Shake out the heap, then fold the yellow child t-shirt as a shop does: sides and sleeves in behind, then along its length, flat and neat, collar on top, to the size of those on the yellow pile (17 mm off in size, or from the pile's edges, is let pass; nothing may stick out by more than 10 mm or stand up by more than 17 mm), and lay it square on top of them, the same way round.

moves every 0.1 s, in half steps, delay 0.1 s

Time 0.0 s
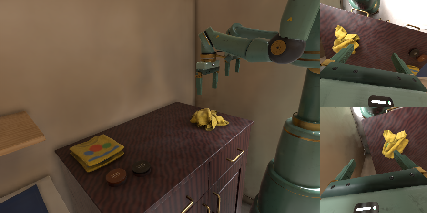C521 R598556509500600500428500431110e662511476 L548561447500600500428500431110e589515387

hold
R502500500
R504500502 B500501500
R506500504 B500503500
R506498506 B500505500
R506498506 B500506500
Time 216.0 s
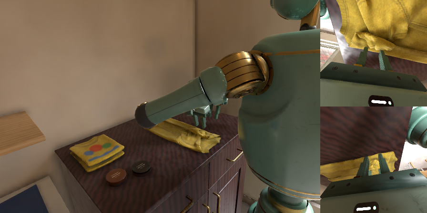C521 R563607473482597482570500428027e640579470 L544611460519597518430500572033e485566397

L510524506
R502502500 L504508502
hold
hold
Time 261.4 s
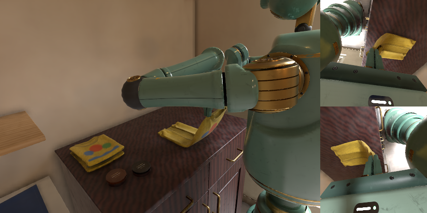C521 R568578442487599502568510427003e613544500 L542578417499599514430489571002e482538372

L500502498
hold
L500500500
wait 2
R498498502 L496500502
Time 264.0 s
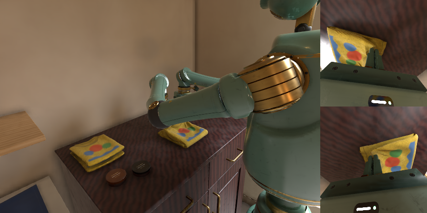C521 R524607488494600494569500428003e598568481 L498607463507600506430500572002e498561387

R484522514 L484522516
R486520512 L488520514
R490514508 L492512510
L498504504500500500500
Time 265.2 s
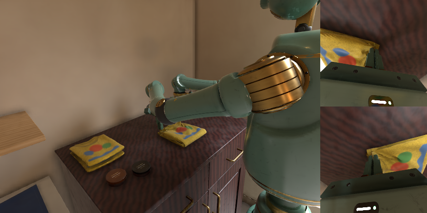C521 R519615493494600494569500428003e592567478 L493616468507600506430500572002e503561393

R490510510502500502500 L490510510502500502500
R492510508502500504500 L492510508504500504500
R494508506504500504500 L494510508504500504500
R494508506 L494510506504500504500
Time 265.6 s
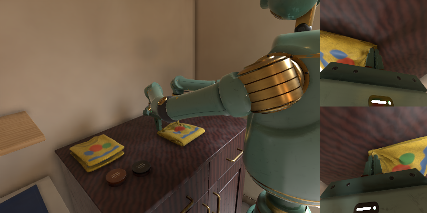C521 R517618495492600495569502428003e590565476 L491618470505600507430498572002e505560395

R496506504502500502500 L496504504
R498502502
hold
hold
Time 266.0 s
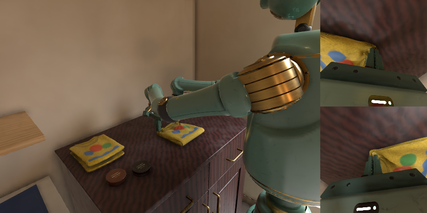C521 R516619496491600496569503428003e590565476 L490619471504600509430496572002e505561396

hold
R498500502504500502519 L496502502502500504520
R494502506506500506500 L494502506506500506500
R494502508506502508500 L492502508506500506500
R494502508506502506500 L492502508506498506500
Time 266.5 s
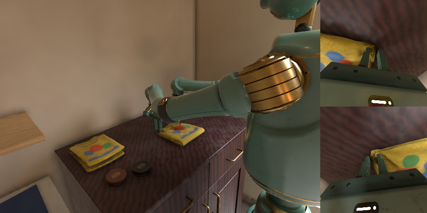C521 R515619497489599499569506428022e591566476 L489619472502599511431494572022e505561395

R492500506506500506500 L494500508508498506500
R490500506508500508500 L492502506508500508500
R488500510510502510500 L490502508508500510500
R488500514512502512500 L488500514510498512500
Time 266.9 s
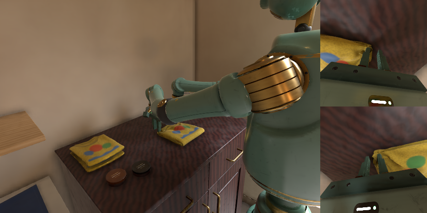C521 R513619498485599503568513428022e592567477 L487620473497599516430487571022e504562394

R486500516512500512500 L486498516512498512500
R486500514512500512500 L484500516514498512500
R484500514510502512500 L484500516512500510500
R484500516510502510500 L484500516510500510500
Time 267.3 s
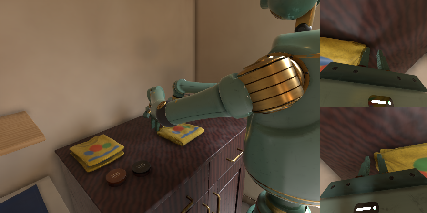C521 R511619502477597512566525429022e594569477 L484620476489597523431476568022e504564392

R484500518510502510500 L484498518510498510500
R484500514510502510500 L486500516510498510500
R490500508 L490498508508500506500
L496498502
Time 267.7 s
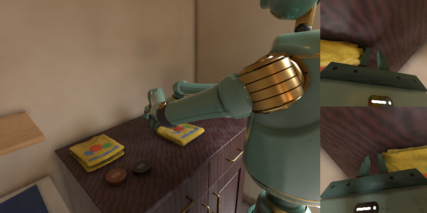C521 R507620505470594519563534430022e594569477 L481620480482594530433466566022e504564392

R500496500502500502500
R502498500
hold
hold
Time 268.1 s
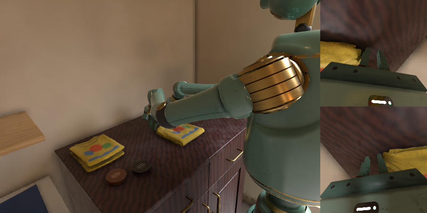C521 R507620505469593520562536431022e594569477 L480620480482593532433464565022e503564392

hold
hold
L502498498
hold
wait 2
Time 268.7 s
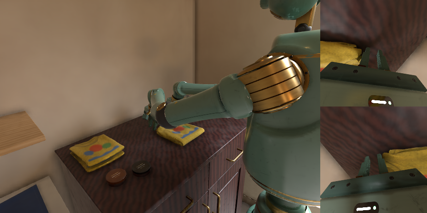C521 R507620506469593520562536431022e595569477 L481620480482593532433464565022e503564391

R500488500500500500540 L500488500500498502540
R500476500502500500540 L500476500502498502540
R502468498502500502530 L500468498502500502527
R506468496 L504466496
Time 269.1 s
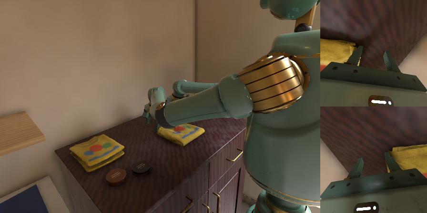C521 R507617506469593521562537431066e594569478 L480617480480593532433463564066e503564391

R522452485496500496500 L516450480496500496500
R539432471490498490500 L527432459490500492500
R551420463488498488500 L533422447488502488500
R549426465490498488500 L533426447488502488500
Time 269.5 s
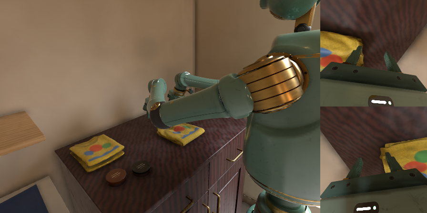C521 R512605502472594517564532430066e598568481 L484606475483594529432468566066e499562387

R532454479 L521454465
R512484492496500496500 L510482488
hold
L500500500498500498500
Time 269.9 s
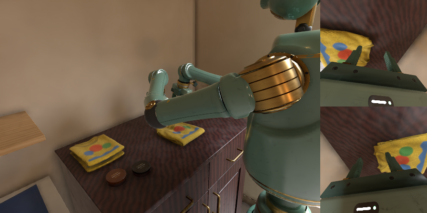C521 R517598498475596513565527429066e600567484 L488598469487596525431473568066e495560384

hold
hold
hold
hold
R517502468494498492517 L532504481494502494517
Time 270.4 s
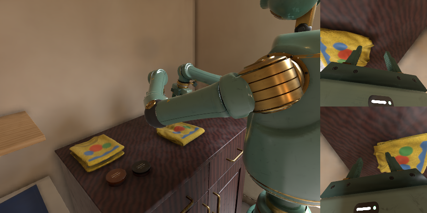C521 R517598498476596513565526429066e600567483 L488598469488596524431474568066e495559384

R535508437486498486500 L561508463486502486500
R544510423484498484500 L575510452482502482500
R542510429484498484500 L569510454484502484500
R527506455488498488500 L545506471488502490500
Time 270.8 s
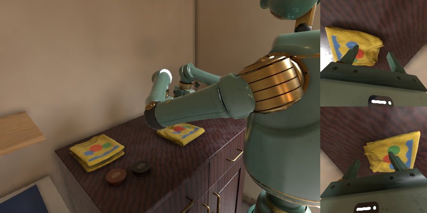C521 R523599488483598506567516428083e601569483 L498599463496598517430485570083e494560383

R512504482 L518502488
R502500496 L504500498498500498500
hold
hold
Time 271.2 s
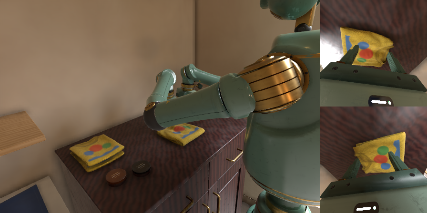C521 R526600482488599500569509428083e602569484 L503600460500599512430491571083e494561382

hold
R501520474492500502472 L520520484502500492472
R505542448484498502500 L537542465504502484500
R504554434480498504500 L545554455504502480500
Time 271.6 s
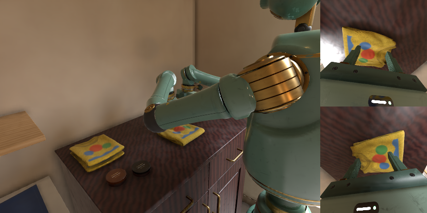C521 R527603479487599496569506428063e602570483 L506603458504599513430494571057e494562381

R505550438480498504500 L543550459504502480500
R503544462 L529544473
R502536486 L512536490500500494500
R502532500 L502532498
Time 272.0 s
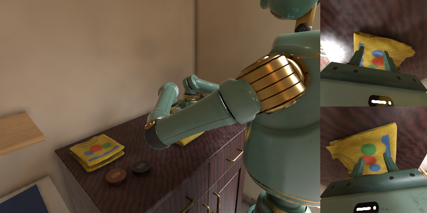C521 R527613469485598486570500428055e605578479 L513613451514598515431499572055e494571372

R502532500 L500532500
R502532500 L500532500
R500530500 L500530498
R500518500 L500518498
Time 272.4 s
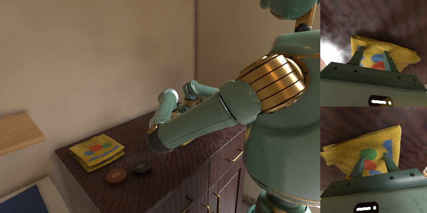C521 R527620469485598486570500428055e606581476 L513620451515598514431500572054e496574371

hold
hold
hold
R502488500 L498488500
R506476502e500496504 L498476500
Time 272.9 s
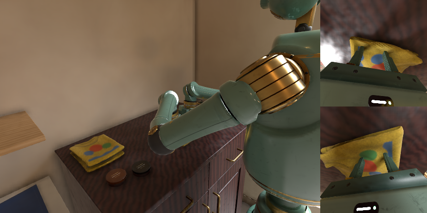C521 R527621469485598486570501428055e607582476 L513621451515598515430500572054e497575371

R506468504 L498468500
R508466504 L498466500500500502500
R512454512506502498500 L494454502498500508500
R518440520512502498500 L492442506496500512500
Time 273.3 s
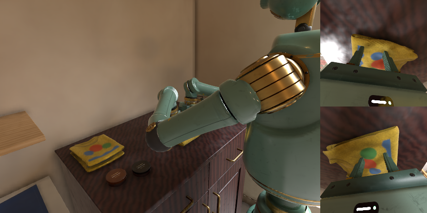C521 R528616470485598486570500428055e607580477 L512616451515598515430500572055e495572371

R523434523516500496500 L492434508496498516500
R523438523516500496500 L492436508496498516500
R514460514 L494458504498500510500
R506484504504500498500
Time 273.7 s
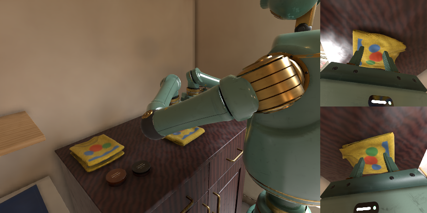C521 R533603474487599496569506428055e608573485 L510603452504599513430494571055e492563376

hold
hold
R525504477510502508500e528522499 L523504473508498510500e495518474
R553508455520504518500e556538499 L545510447519496522500e491530448
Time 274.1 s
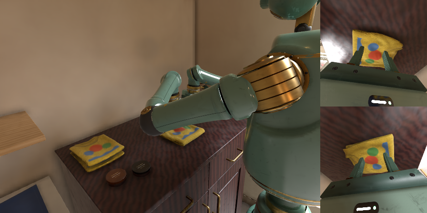C521 R533601475488599498569507428055e608571486 L510601452503599512430493572055e491562377

R569510442527504521500e568542496 L556510431523496525500e491532440
R563508445525502521500 L553508437523498523500
R537508465514502514500 L533506461
R514504488 L512502486504500504500
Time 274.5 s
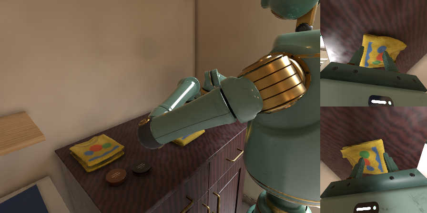C521 R545603465474595514565528429055e620579485 L520603440487596526432472567055e490568366

R502502500500500498500
R500500500
hold
R498500500498500500489 L500502502498500500489
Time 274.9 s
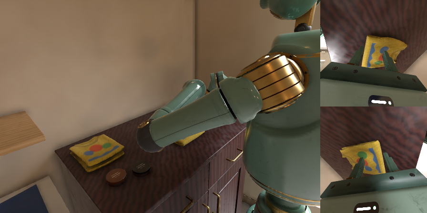C521 R547604463472595516564531430055e621579485 L521604439485595528432469567055e490568365

R484512510492498494500 L490512516494500492500
R470524521482498486500 L481522532488502482500
R463528527478496483500 L475528539483504476500
R461526527476496485500 L475528541483504476500
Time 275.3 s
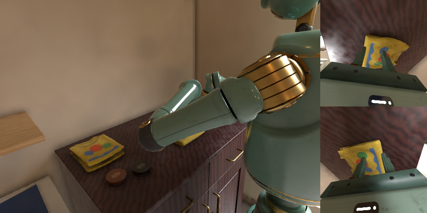C521 R544606465477597510566523428044e619579485 L519606442491597524431477568044e491569367

R463524527476496485500 L477526539483504476500
R465524525478498487500e460496483 L479524537483502478500
R476526515486498492500 L485526524490502486500
R488528506 L492526512
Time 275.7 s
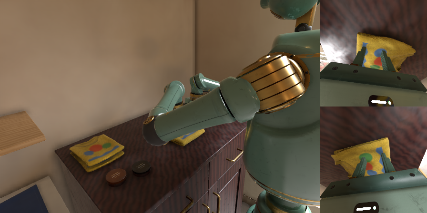C521 R536612471489599493569502428044e611578482 L514612450508599511430498572044e494568374

R496528502 L500528504
R498526500 L500528502
R498528500 L498528502
R496526502 L498526504
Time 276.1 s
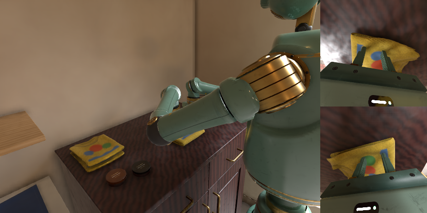C521 R534618472490599490570500428044e610580479 L513618452510599509431500572044e496571375

R498516500 L500516502
hold
hold
hold
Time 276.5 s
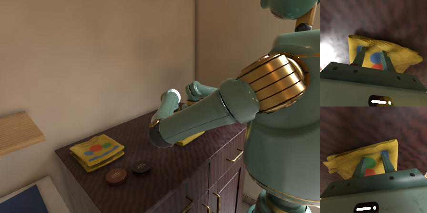C521 R533621472490599490570500428044e610581478 L513621452510599509431500572043e497572375

R500502500
hold
R502500498 L502502498
R510500490 L510502490
R518500482 L520500482e500512484
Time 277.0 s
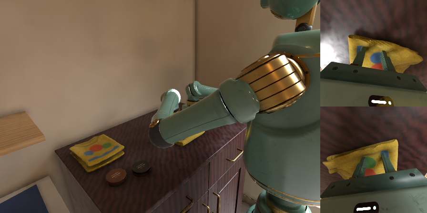C521 R533622472490599491570500428044e610582478 L513622452510599510431500572043e497572375

R523500475 L523500475
R523500475 L523500473
R523500475 L523502473
R519500478 L521502477
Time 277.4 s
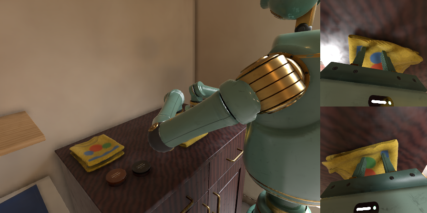C521 R537622468489599491570501428044e614583478 L517621448510599510431500572043e497574372

R514500488 L514500486
hold
hold
hold
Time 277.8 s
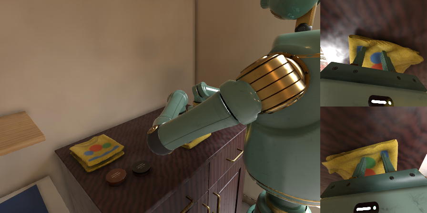C521 R540622465489599491570501428044e616584479 L520621445510599510431500572043e496575370

hold
R514500486e508508496 L514500486
R525500471e518512496 L525502471
R533500465e522510497 L533502465
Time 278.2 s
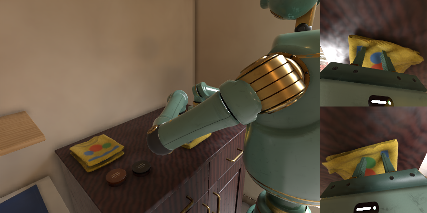C521 R541622464490599491570500428044e617584479 L521621445510599510431500572043e496575369

R533498465e522508499 L533500465
R533500467 L533500465
R531500467 L533502465
R531500467 L533502465
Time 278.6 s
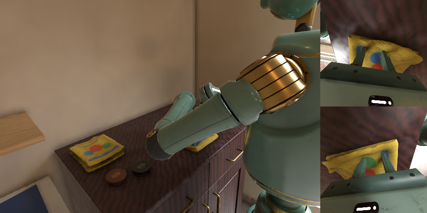C521 R547621458489599491570501428044e622587478 L526621439510599510431500572043e495576365

R531500465 L533500465
R531500467 L533500465
R531500467 L531500465
R531500465e516508496 L531500465
